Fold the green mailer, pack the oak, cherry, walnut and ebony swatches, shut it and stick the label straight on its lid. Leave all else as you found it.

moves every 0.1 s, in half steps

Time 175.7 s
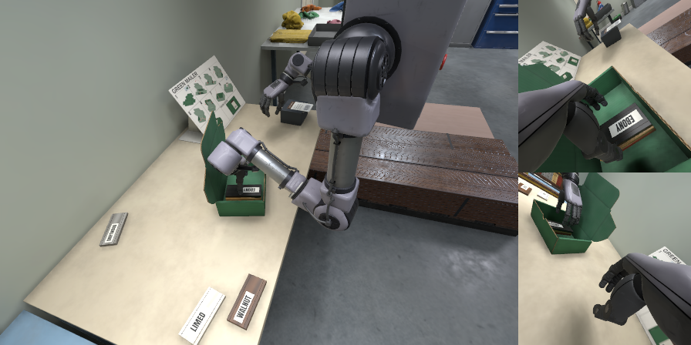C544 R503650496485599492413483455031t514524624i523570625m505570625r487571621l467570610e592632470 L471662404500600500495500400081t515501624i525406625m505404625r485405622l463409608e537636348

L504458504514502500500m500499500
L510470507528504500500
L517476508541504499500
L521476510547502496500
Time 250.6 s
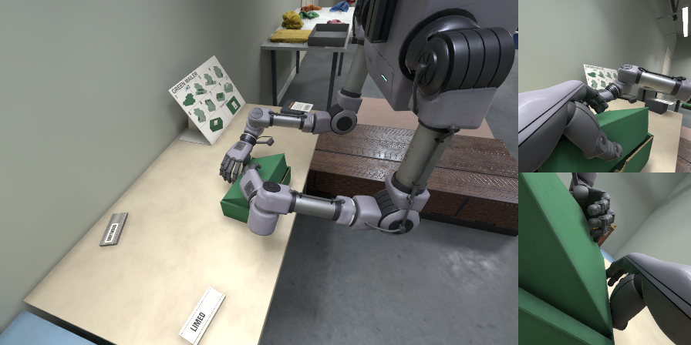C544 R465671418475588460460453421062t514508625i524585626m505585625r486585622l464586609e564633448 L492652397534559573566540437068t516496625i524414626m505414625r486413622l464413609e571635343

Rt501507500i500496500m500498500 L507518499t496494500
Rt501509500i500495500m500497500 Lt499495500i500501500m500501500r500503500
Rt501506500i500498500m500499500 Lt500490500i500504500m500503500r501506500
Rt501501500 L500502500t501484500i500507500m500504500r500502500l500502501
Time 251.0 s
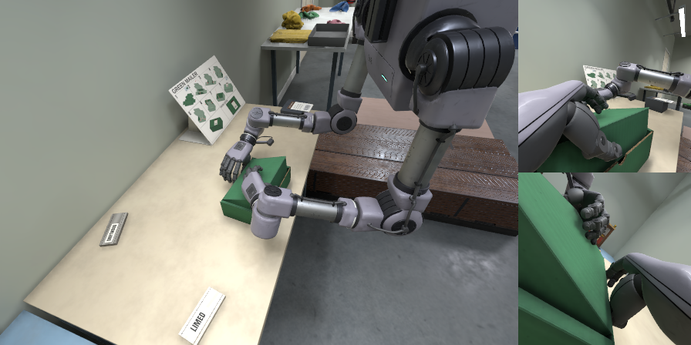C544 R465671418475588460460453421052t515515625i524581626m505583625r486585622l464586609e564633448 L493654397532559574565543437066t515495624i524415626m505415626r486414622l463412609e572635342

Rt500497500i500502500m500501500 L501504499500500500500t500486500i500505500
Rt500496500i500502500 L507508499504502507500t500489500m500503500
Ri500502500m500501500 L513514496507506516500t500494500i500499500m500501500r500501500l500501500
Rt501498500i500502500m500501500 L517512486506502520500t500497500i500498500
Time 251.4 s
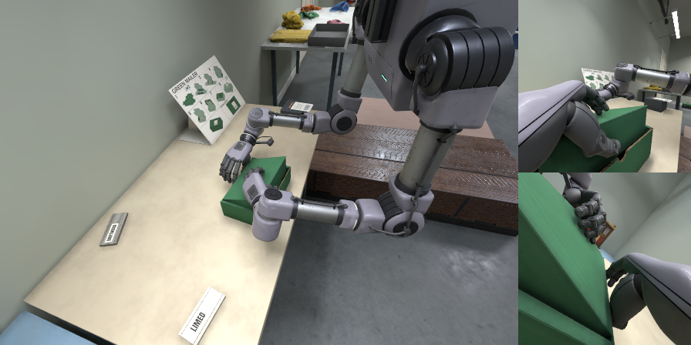C544 R465671417475588460460453422056t514512625i524583626m505584625r486585622l464586609e564633448 L494655396529559575561549437056t516490625i524420626m505418626r486413622l463411609e573635341

Rt501498500 L518504482500496520500t499500500m500499500r500501500
Rm500501500 L516498484489492506500t498501500i500498500r500500499
Rt500497500i500501500m500501500 L511498492479492490500t498499500i500501500m500502500
Ri500501500 L508502497477492483500t499501500i500497500m500496500
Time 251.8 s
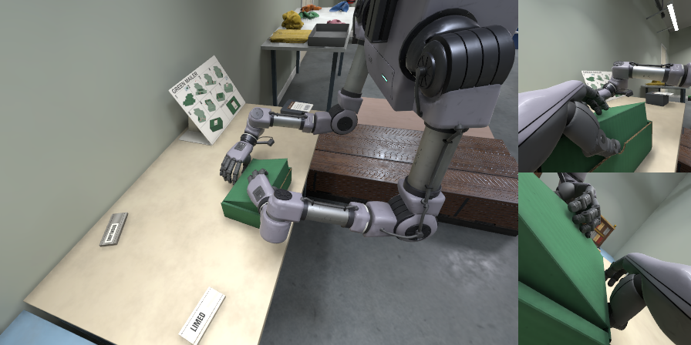C544 R466672417474588460459453422060t515510625i524584626m505585625r486585622l464586609e564633448 L497656393523566572560548436057t515490625i524418626m505418626r486412621l464413610e579635339

L510508499480492489500t500502500m500497500r500502501l501505501
L513516496484494496500t500503500i500496500m500496500r500501501l500499500
L513522496489494503500
L511524497493496504500
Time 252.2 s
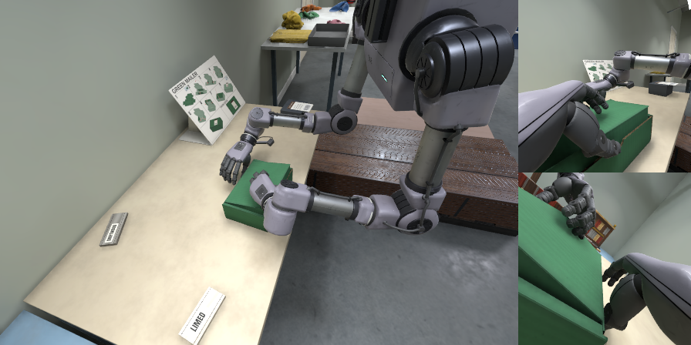C544 R465671417474588460459453422061t515508625i524585626m505585625r486585622l464586609e564633448 L498658393522573565565539434063t515492625i524414626m505414626r486413622l463413610e582635343

L507520499494496503500l500499499
L504518499l500499499
L503516497
L503512497r500502500l500499499
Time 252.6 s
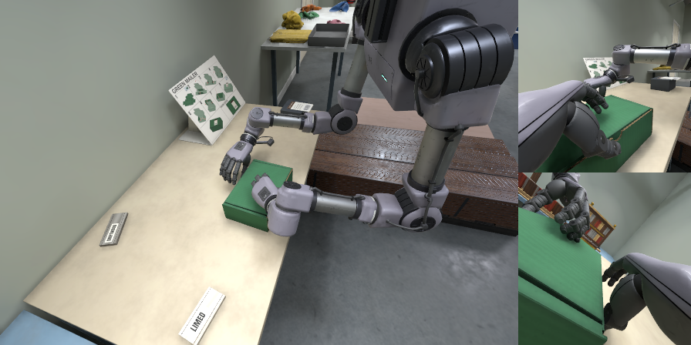C544 R465671418474588461459453422061t515508625i524585626m505585625r486585622l464586609e564633448 L499662392519575564565539435064t515492625i524414626m505414626r486412622l463412609e584635344

Lr500503500l500498498
L503506500l499497498
Lr500503499l499496498
Ll499495497
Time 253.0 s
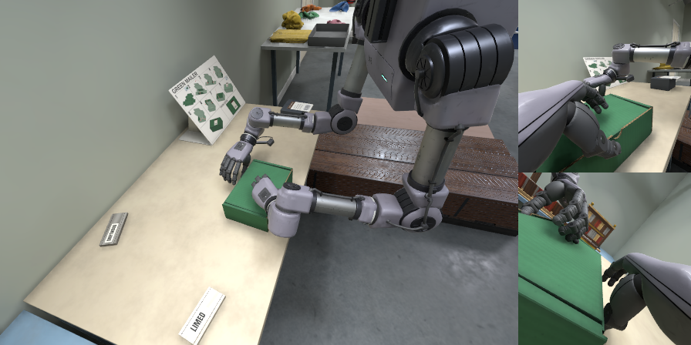C544 R465671418474588461459453422061t515508625i524585626m505585625r486585622l464586609e564633448 L499662392519575564565539435064t515492625i524414626m505414626r486412622l463412609e584635344

Lr500503500l499494497
R499498501 L501500499l499494496
R490492507 L503488497l499494496
R486482517 L501474493l500500499
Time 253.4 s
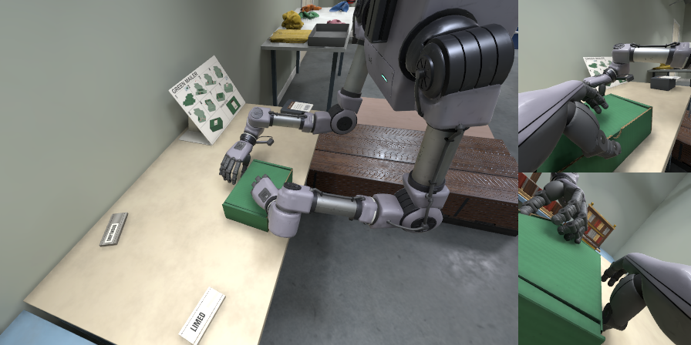C544 R465671418474588461459453422061t515508625i524585626m505585625r486585622l464586609e564633448 L499662392520575564565539435064t515492625i524414626m505414626r486414622l462407606e584635343

R493462533 L496456479r500501500l501506503
R507446544 L490444465r500499500l502509504
R527440558 L480444449r500498500l501505502
R538444558 L476452445
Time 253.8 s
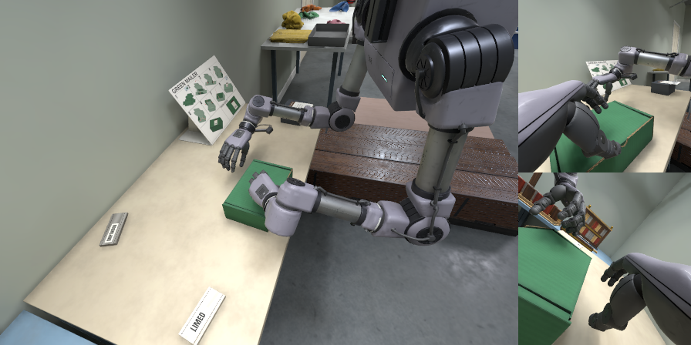C544 R466661427474588461459453422061t515508625i524585626m505585625r486585622l464586609e565634455 L497651385520575563565538435064t515493625i524414626m505414626r486414622l464414609e582634332

R530464541 L483470463
hold
L500500500
hold
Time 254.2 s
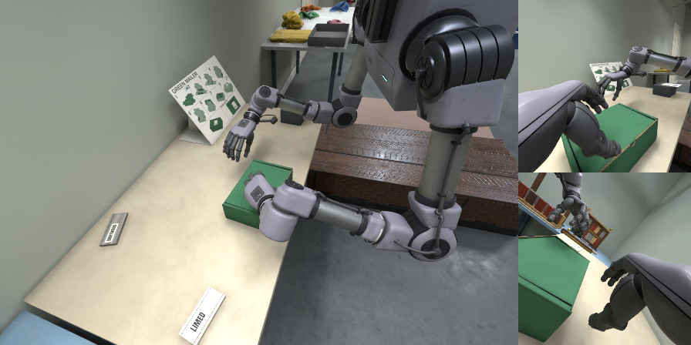C544 R470656432474588461459453422061t515508625i524585626m505585625r486585622l464586609e568635461 L495647380520575564565538435064t515493625i524414626m505414626r486413622l464413609e580632324

R499498504t500501500i500499500m500498500r500499500l500498500
R493488533501504496500t500505500i500495500m500495500r500495500l501495500
R484476564503508494500t500508500i499492500m500492500r501492500l502492500
R479470581503510492500t500510500i499490500m500490500r501490500l502491500
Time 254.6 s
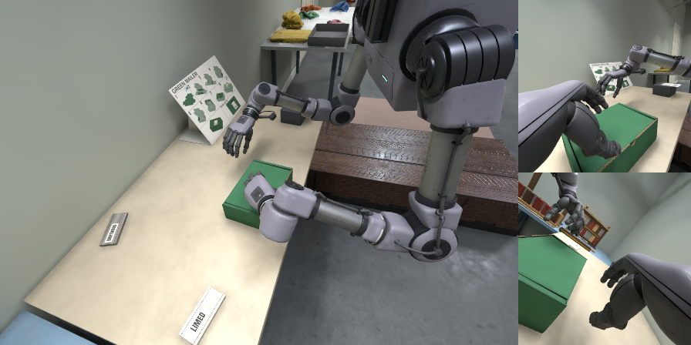C544 R468654438475589462456455422053t515513625i524580626m505580625r486581622l465580609e567634467 L495648380520575564565538435064t515493625i524414626m505414626r486413622l464413609e580632324

R480470576503510492500t500501500i500499500m500499500r500495500l501495500
R489482548t501510499i500495499m500497500r500495499l501495500
R497494517t500500499i500497500r500498499l500499500
Rt500503500i500495500m500495500r500497500l500498500
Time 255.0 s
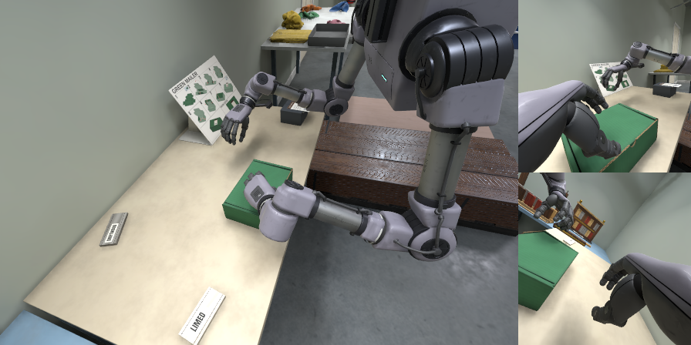C544 R466650449477591464451457424038t515521624i523574625m505575625r487574621l466574609e565633478 L495648381520575564565538435064t515493625i524414626m505414626r486413622l464413609e580632324

Rt500504500i500498500m500499500
Rt501519496i499492498m500496499
Rt500501500i500499500m500498500 B499500500
B493499504
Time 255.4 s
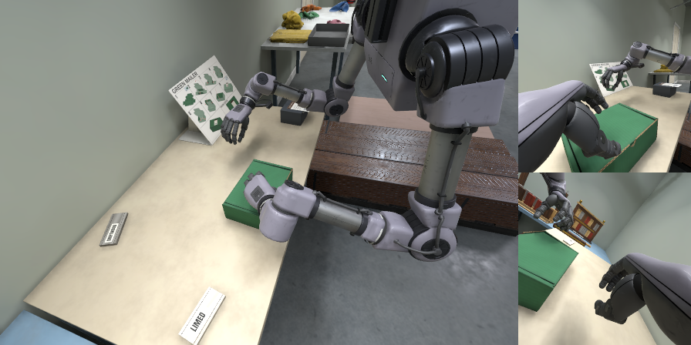C544 R466650449477590464451457424024t516531622i522568624m505571625r487572622l467573609e565633478 L495648380520575564565538435064t515493625i524414626m505414626r486413622l464413609e580632324

B481497512
B467494522
Ri500501500 B454491530
B445489536
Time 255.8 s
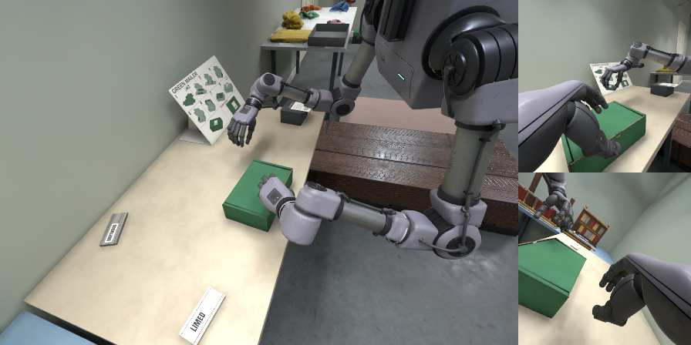C544 R475650444479590463456457421034t515522624i523571625m505571625r487572622l467573609e573633478 L508647377516575565569538438064t515493625i524414626m505414626r486413622l464413609e596632325

B440488539
B437487541
B438487540
B444489536
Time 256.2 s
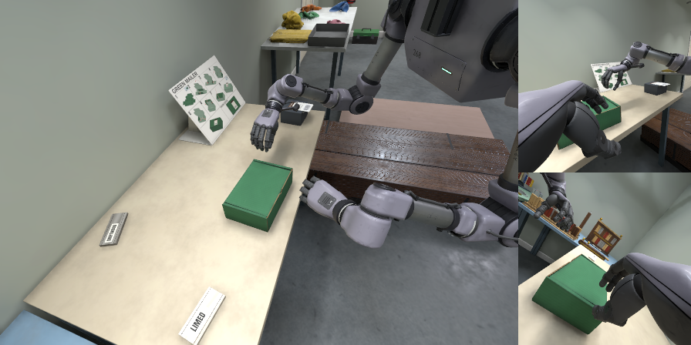C544 R498650435484591461465458417034t515522624i523572625m505571625r487572622l467573609e591633481 L539648372509575566575538447064t515493625i524414626m505414626r486413622l464413609e631632331

B453491531
B463493524
B476496516
hold
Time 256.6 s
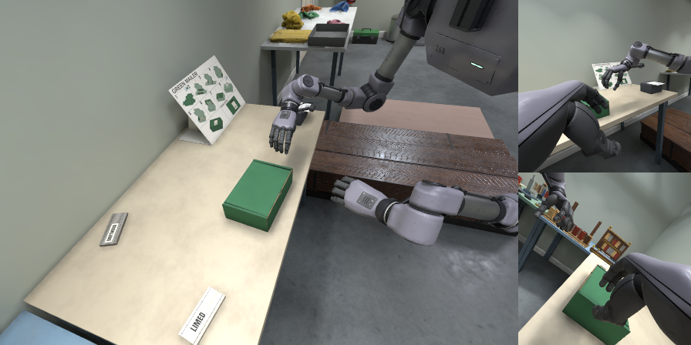C544 R513650431486591460471458414034t515522624i523572625m505571625r487572622l467573609e602633483 L558648372504575567579538453064t515493625i524414626m505414626r486413622l464413609e653632337

hold
L492498497
hold
hold
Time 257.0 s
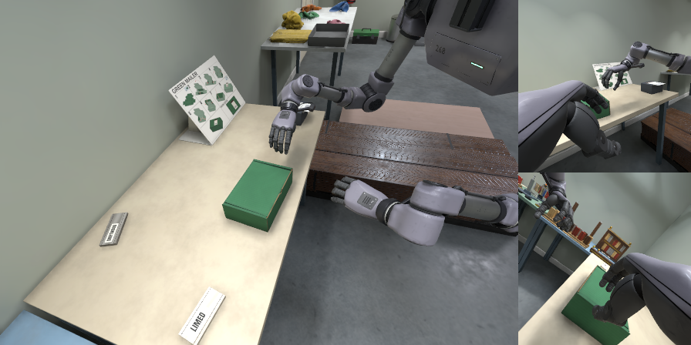C544 R512650430486590460471457414034t515522624i523572625m505571625r487572622l467573609e601633483 L557648371504575567579538453064t515493625i524414626m505414626r486413622l464413609e653632337

hold
hold
R507500516503518494500
R517502531506538489500
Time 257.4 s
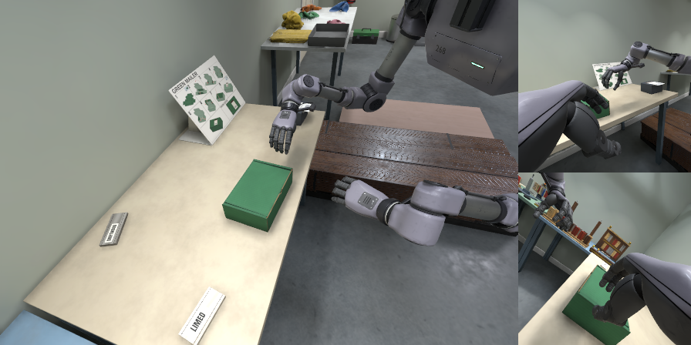C544 R513650432486591461467458415034t515522624i523572625m505571625r487572622l467573609e603633483 L557648371504575567579538453064t515493625i524414626m505414626r486413622l464413609e653632337

R527504544507552484500
R528502548503560483500
R527500549499562484500
R527500549496562487500
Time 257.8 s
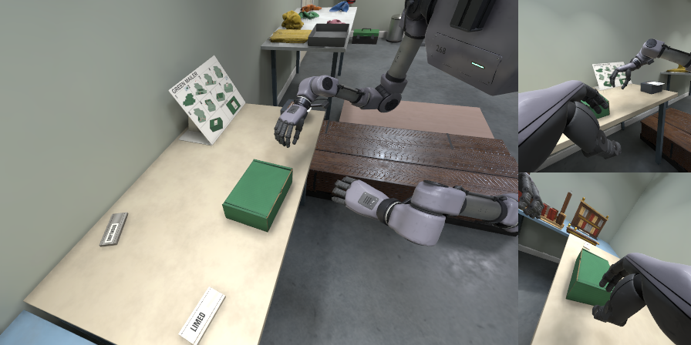C544 R518651442483593469432466435034t515522624i523572625m505571625r487572622l467573609e619635483 L558648371504575567579538453064t515493625i524414626m505414626r486413622l464413609e653632337

R528500551492562489500
R530502552490562490500
R533502555489564492500
R533500555487564493500
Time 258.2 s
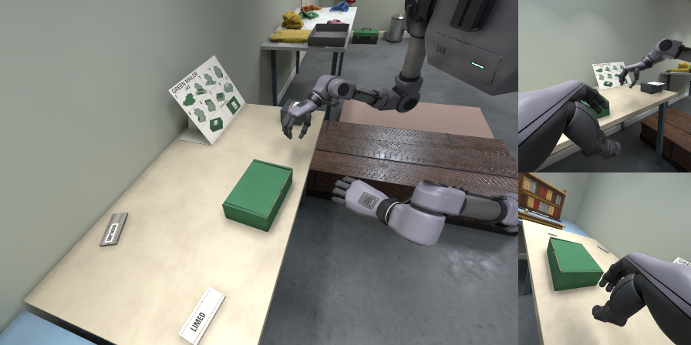C544 R524651453476593471408469475034t515522624i523572625m505571625r487572622l467573609e635634480 L558648371504575567579538453064t515493625i524414626m505414626r486413622l464413609e653632337

R535500555486562494500
R537502557484562496500
R538502558486560497500
R538502555489556500500
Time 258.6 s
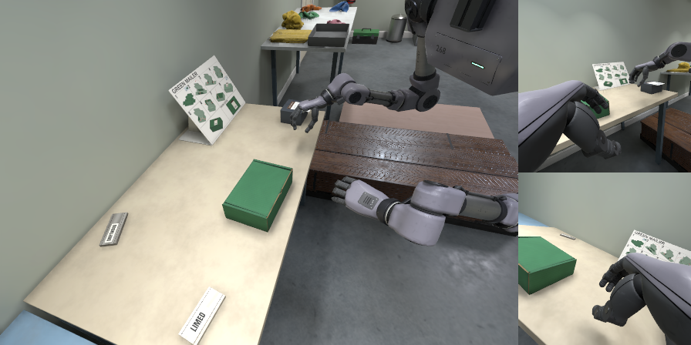C544 R531650465467591473406472520034t515522624i523572625m505571625r487572622l467573609e649631475 L558648371504575567579538453064t515493625i524414626m505414626r486413622l464413609e653632337

R538500555492552503500
R540502554493550504500
R541504552496546504500
R540504551500544506500
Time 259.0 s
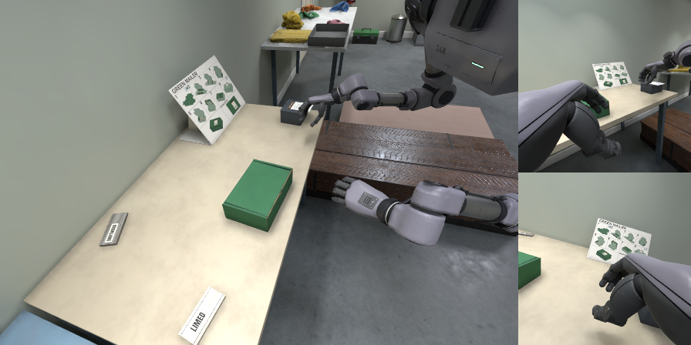C544 R539650476457588482420472553034t515522624i523572625m505571625r487572622l467573609e660626472 L558648371504575567579538453064t515493625i524414626m505414626r486413622l464413609e653632337

R540504551504540507500
R542504551507538507500
R542506548511532508500
R542506548516528510500
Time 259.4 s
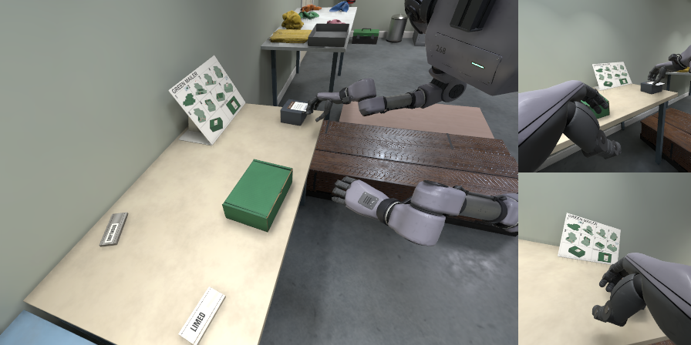C544 R548651487449586499439465571034t515522624i523572625m505571625r487572622l467573609e668622475 L558648371504575567579538453064t515493625i524414626m505414626r486413622l464413609e653632337

R544508549520524511500
R544508549524520513500
R545510551530516516500
R547512552537510517500
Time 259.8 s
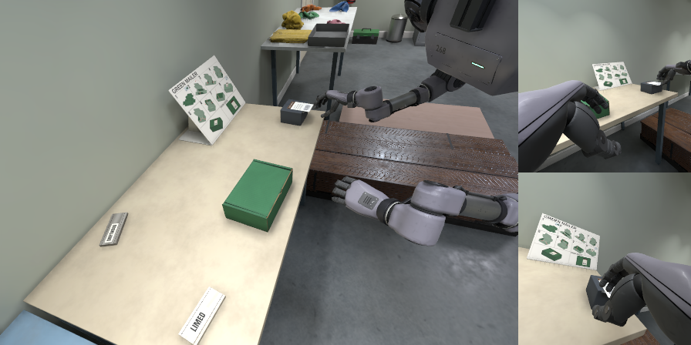C544 R557652499443580521453448571034t515522624i523572625m505571625r487572622l467573609e675616486 L558648371504575567579538453064t515493625i524414626m505414626r486413622l464413609e653632337

R545516557545500520500
R542518557549488521500
R535520555549478521500
R528522554547472521500
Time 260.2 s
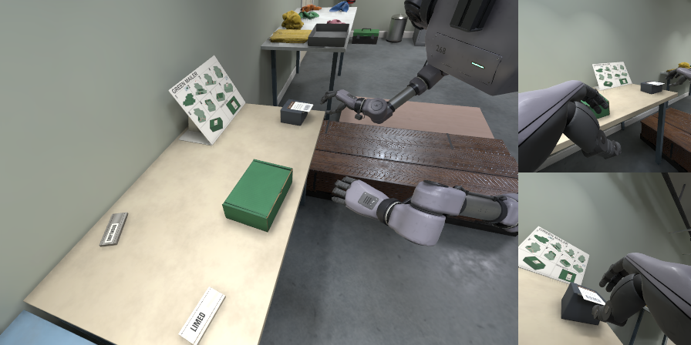C544 R565655511430559541459421545034t515522624i523572625m505571625r487572622l467573609e675608506 L558648371504575567579538453064t515493625i524414626m505414626r486413622l464413609e653632337

R517522545540470517500
R504520538533470513500
R480524531518482507500
R460524525
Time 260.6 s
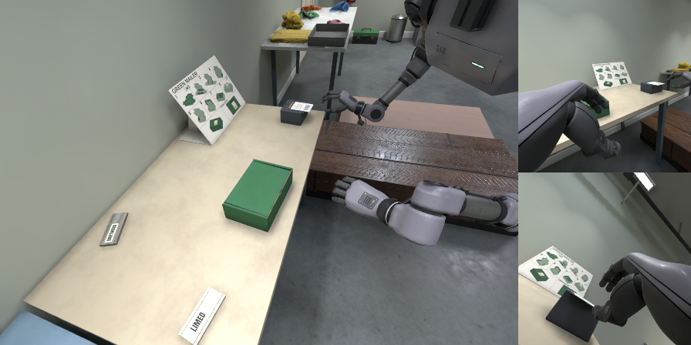C544 R566659520417542538462409518034t515522624i523572625m505571625r487572622l467573609e667605519 L558648371504575567579538453064t515493625i524414626m505414626r486413622l464413609e653632337

R466516514500500500500
hold
R501502501
hold
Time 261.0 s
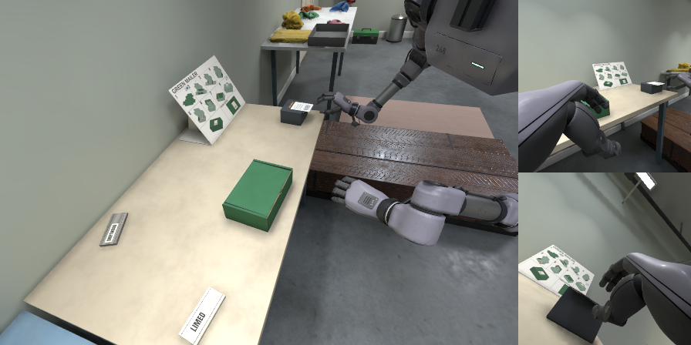C544 R561661522417542538462409517034t515522624i523572625m505571625r487572622l467573609e663608519 L558648371504575567579538453064t515493625i524414626m505414626r486413622l464413609e653632337

hold
hold
R486508506t500503500i500497500m500497500r500496500l501497500
R473514513t500504500i500495500m500495500r500495500l501495500
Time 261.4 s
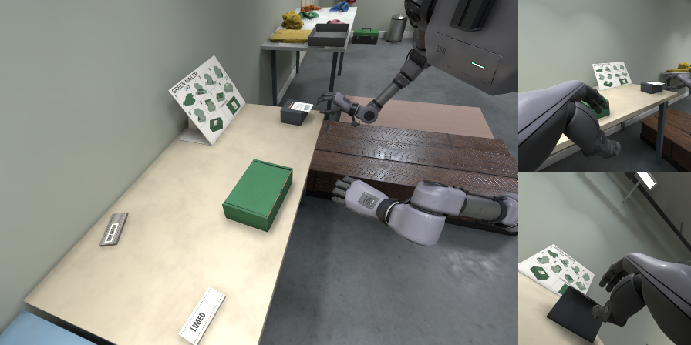C544 R561662522418542538462409518033t515522624i523571625m505570625r487571622l467572609e662608519 L558648371504575567579538453064t515493625i524414626m505414626r486413622l464413609e653632337

R460512517t500504500i500495500r500495500
R459508518t500504500i500495500m500495500r500495500l501495500
R462504518t500504500i500495500m500495500r500495500l501495500
R467500516t500504500i500495500m500495500r500494500l501495500
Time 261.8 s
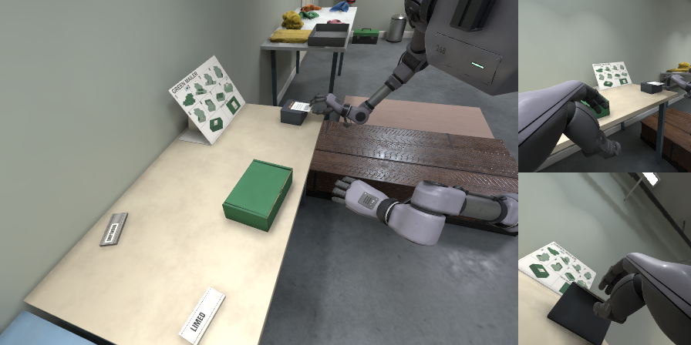C544 R552664525417542538462409517021t515528624i522564625m505564625r488564622l468566609e656611520 L558648371504575567579538453064t515493625i524414626m505414626r486413622l464413609e653632337

R479500510t500504500i500495500m500495500r500494500l501495500
R487500507t500504500i499495500m500495500r501494500l501495500
R494500503t500504500i499495500m500495500r501494500l501495500
Rt500504500i499494500m500495500r501494500l501495500
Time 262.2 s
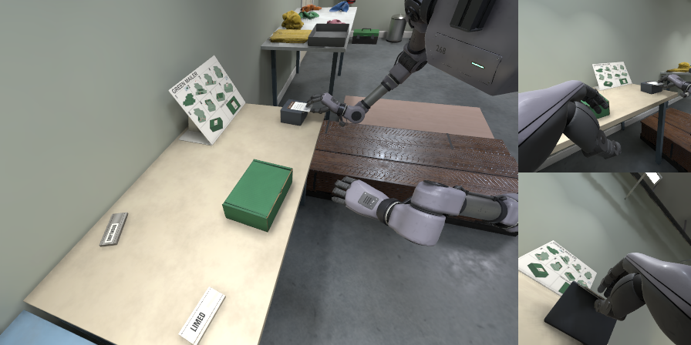C544 R549664527417542538462409517010t515533624i521558626m505558625r488557622l469559609e654612521 L558648371504575567579538453064t515493625i524414626m505414626r486413622l464413609e653632337

Rt500504500i499494500m500495500r501494500l501495500
Rt500504500i499494500m500495500l501494500
Rt500504500m500496500
Rt500505500
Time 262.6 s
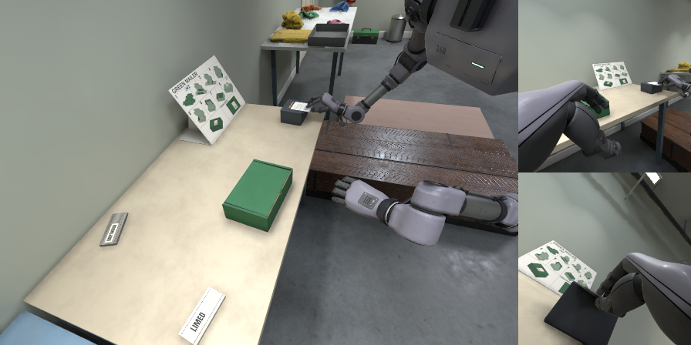C544 R549664527417542538462409517001t515536625i521552626m505552626r489551622l471553610e654612521 L558648371504575567579538453064t515493625i524414626m505414626r486413622l464413609e653632337

Rt500507498i499494498m500498499r500497499l501497500
Rt502521491i499486494m500494496r500496499l501496500
Rt504533483i498479490m500490494r500495497
Rt505535480i498477488m500489493r500494497
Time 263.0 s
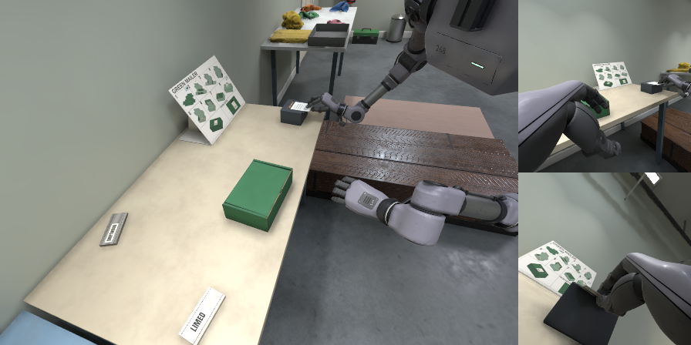C544 R549663527417542538462409517000t515540624i521551626m505552625r489550622l472549610e654612521 L557648371504575567579538453064t515493625i524414626m505414626r486413622l464413609e653632337

R501496499t505534481m500488494
R504486499i498477488
R506472497
R510458496t506533482
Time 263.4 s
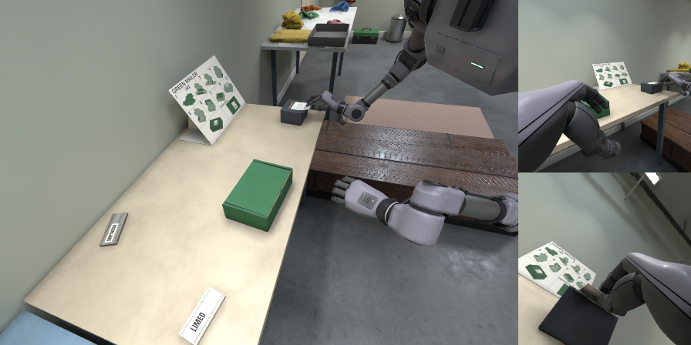C544 R549660527417542538462409517000t514542623i521550625m505551625r489549621l472548610e655610523 L557648371504575567579538453064t515493625i524414626m505414626r486413622l464413609e653632337

R513444496
R510432496
R511428494t506530483m500487492
R511432494
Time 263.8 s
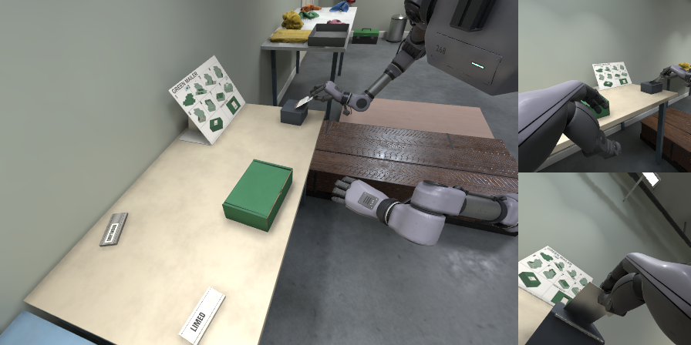C544 R552647526418542538461409518000t514542623i521551626m505552626r489545619l472548610e658600530 L558648371504575567579538453064t515493625i524414626m505414626r486413622l464413609e653632337

R510446496
R506462497
R501480499
hold
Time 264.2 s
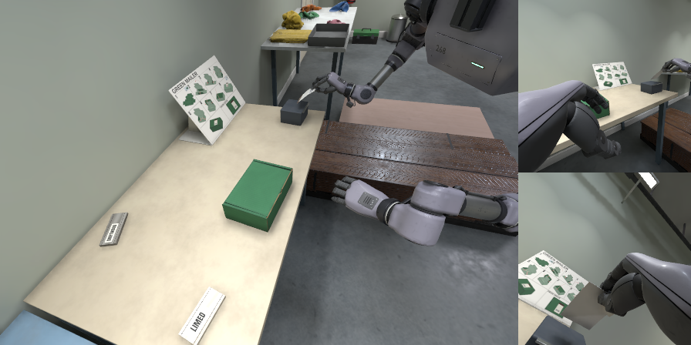C544 R553639525418542538462409518000t514542623i521551626m505552626r489545619l472548610e658594536 L558648371504575567579538453064t515493625i524414626m505414626r486413622l464413609e653632337

hold
hold
R500472500
R500448500
